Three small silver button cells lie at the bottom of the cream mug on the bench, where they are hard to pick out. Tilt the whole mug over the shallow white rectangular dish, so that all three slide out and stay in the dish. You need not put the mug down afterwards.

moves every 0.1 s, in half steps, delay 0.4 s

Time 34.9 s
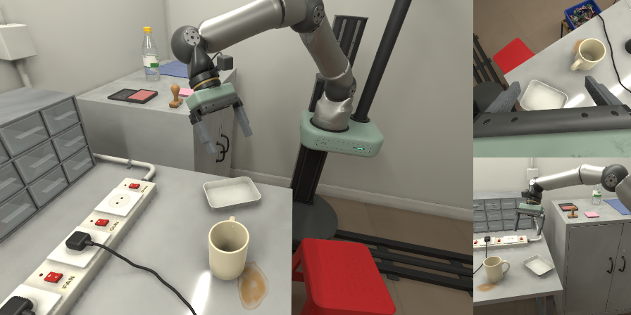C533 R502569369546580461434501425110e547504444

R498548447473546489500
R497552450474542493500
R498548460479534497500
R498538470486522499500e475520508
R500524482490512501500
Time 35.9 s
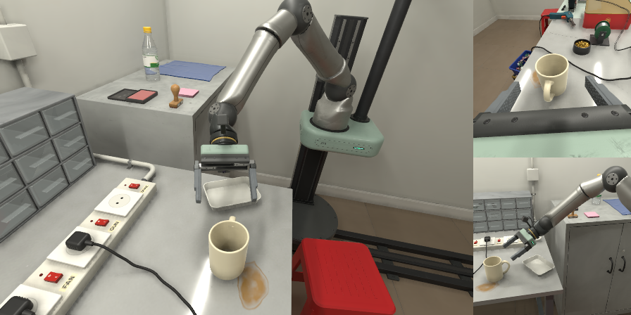C533 R501591346510545411401500489110e541506450

R502516480
R503526469
R505532459
R505532456
R504530458500502500500
R505528462
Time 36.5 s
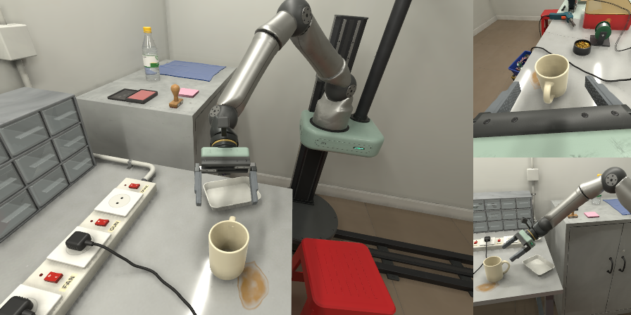C533 R501592344510545411401500489110e540508449

R506524464
R504520468
R503516472
R502512477
R501508486500500500460
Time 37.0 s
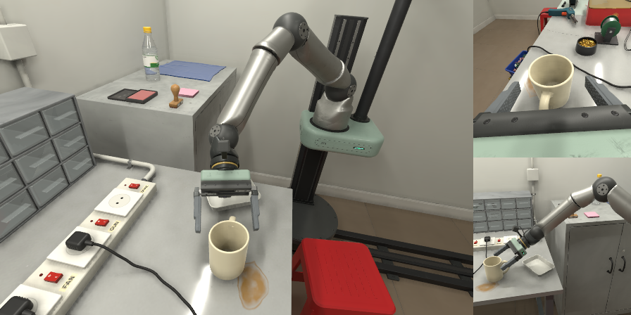C533 R502601332509545411401500489110e538517441

R501504494500500500460
R500502497500500500460
R500502497500500500460
R500502497500500500490
R502502499500500500490
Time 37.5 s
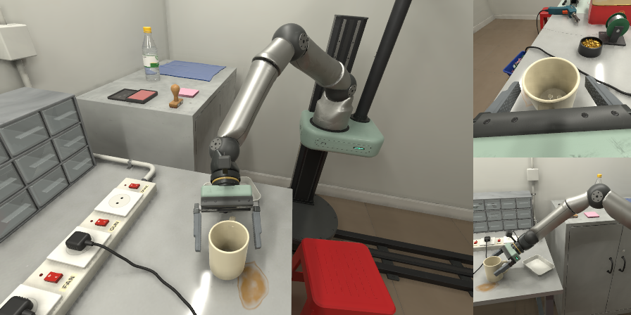C533 R503605325509545411401500489098e538523436

R502502499500500500490
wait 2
R501486502
R499470506502500499500
R495450525504496499500
R492444546508490501500
R486448574517482504500
R483460595524476506500
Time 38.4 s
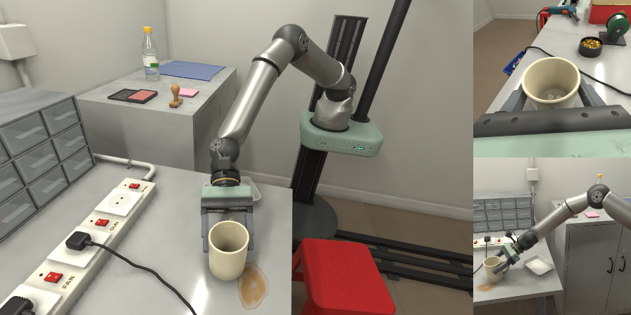C533 R503604325509546411401500489079e538522436

R480476605529476507500
R482488606535476510500
R482496603537476513500
R482500601538478515500
R484506597537480516500
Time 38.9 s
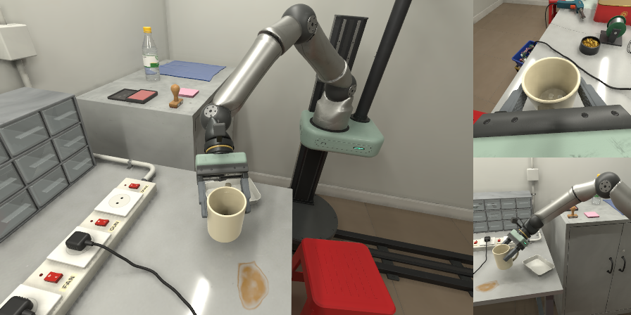C533 R500592341518556419403500477079e543510442

R484508594537480519500
R483510595538480521500
R484512594538482521500
R486512590535484520500
R487512581532486520500
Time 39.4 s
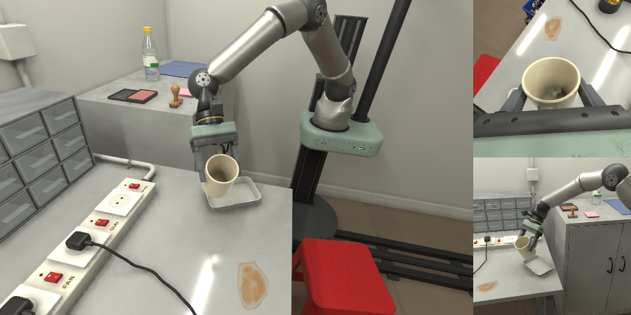C533 R496591366524580445409500460079e549502444

R488510564525490518500
R492506543516492513500
R496502524508496506500
hold
hold
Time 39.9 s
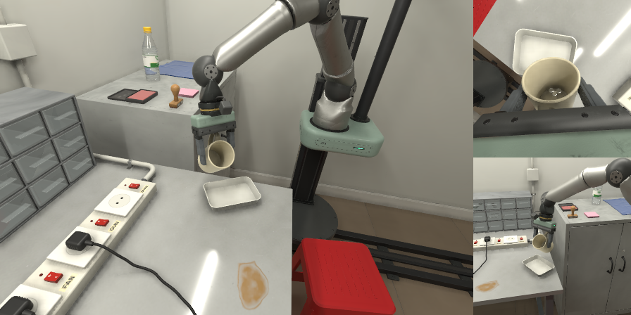C533 R493595393513597481417500444079e556497443

R498498501
hold
hold
R503502497508500504500
R506504492516500510500
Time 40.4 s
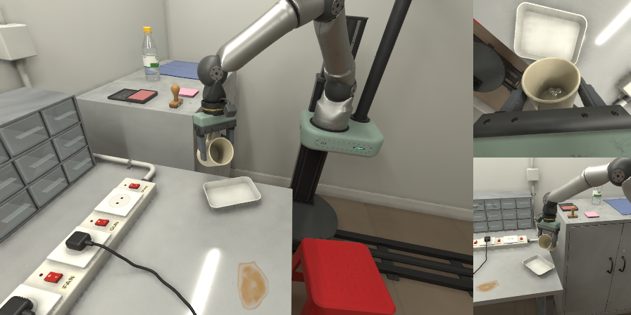C533 R492596399508599489419500441079e558496442

R510508487521498516500
R510512487525498521500
R511518485528500521500
R511520485529500523500
R510520487529498523500
